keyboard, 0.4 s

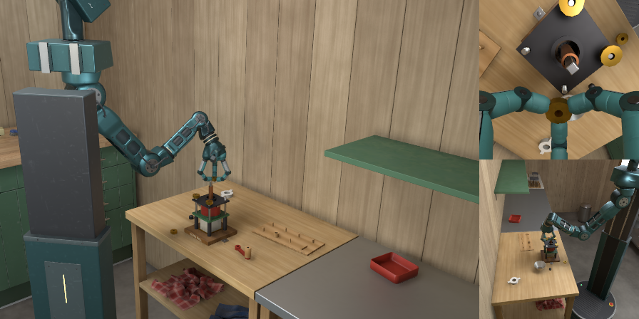R -83 712 1803, 0 100 0, -87 0 49, 20, tips 0 -20 135, 16 9 135, -15 9 136. Base. Camera 1766, 1 33 95, 100 -2 0

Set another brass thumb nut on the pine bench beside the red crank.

> d40 r16 s47 e4 x15 thumb 0 2 -2 index -3 -2 -3 middle 3 -1 -4
